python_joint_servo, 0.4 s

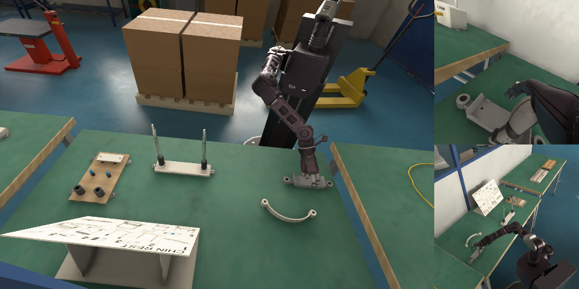R joints 93 -3 -114 75 -112 33 -103, 526 212 61, -15 31 -94, 91 42 0, 69, tips 13 -2 105, 20 80 106, 6 81 106, -8 34 55, -18 32 50. Torso joints 546. Base. Camera 1153 47 741, -62 -29 -73, -49 87 6
arm.servo_j([1.615, -0.047, -1.984, 1.301, -1.950, 0.584, -1.790])
arm.gripper.move(0.069)
arm.move_thumb(0.013, -0.002, 0.105)
arm.move_index(0.020, 0.080, 0.106)
arm.move_middle(0.006, 0.081, 0.106)
arm.move_ring(-0.008, 0.034, 0.055)
arm.move_little(-0.018, 0.032, 0.050)
torso.move(0.546)
base.move(0.000, 0.000, 0.000)

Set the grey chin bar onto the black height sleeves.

arm.servo_j([1.460, -0.033, -1.883, 1.246, -2.075, 0.632, -1.853])
arm.gripper.move(0.070)
arm.move_ring(-0.008, 0.034, 0.054)
